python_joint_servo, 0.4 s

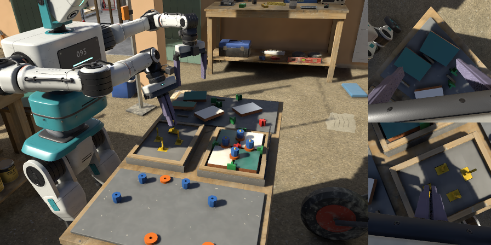R joints 91 -10 -94 86 -109 94 120, 435 105 71, 35 -10 -93, -40 -92 -5, 4. L joints 106 82 -98 113 95 -97 1, 376 411 126, 0 0 -100, 50 87 0, 128. Torso joints 367. Camera 969 -827 659, -40 78 -48, 90 44 -4
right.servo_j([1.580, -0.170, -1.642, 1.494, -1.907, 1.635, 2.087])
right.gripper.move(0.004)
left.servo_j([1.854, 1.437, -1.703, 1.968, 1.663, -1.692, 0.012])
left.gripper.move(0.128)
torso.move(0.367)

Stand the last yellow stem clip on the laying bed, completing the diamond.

right.servo_j([1.575, -0.168, -1.647, 1.493, -1.911, 1.629, 2.085])
right.gripper.move(0.000)
